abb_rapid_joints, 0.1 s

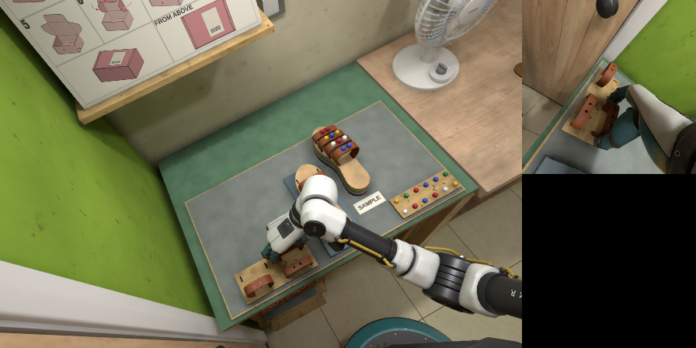R joints 21 10 96 37 -91 -43, 506 -205 58, 0 0 -100, 64 77 0, 75, tips 15 1 125, 23 91 126, 6 91 125, -10 40 60, -21 39 55. Torso joints 451. Base. Camera 348 -29 896, 33 -37 -87, -90 -40 -17
MoveAbsJ [20.7,9.9,96.3,37.4,-90.7,-42.5], vmax, fine, tool0;
g_MoveTo 74.9;
Set_thumb [15.2,1.1,124.9];
Set_index [23.4,91.0,125.9];
Set_middle [6.4,91.1,125.4];
Set_ring [-9.6,40.2,60.5];
Set_little [-21.0,39.4,54.8];
Set_torso [450.6];
Set_base [0.0,0.0,0.0];

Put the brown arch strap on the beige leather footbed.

MoveAbsJ [21.9,10.3,98.9,37.8,-93.7,-40.4], vmax, fine, tool0;
g_MoveTo 60.2;
Set_thumb [15.2,10.6,125.6];
Set_index [22.9,85.5,126.4];
Set_middle [6.4,86.2,125.2];
Set_ring [-9.6,41.2,57.5];
Set_little [-21.0,40.4,52.8];
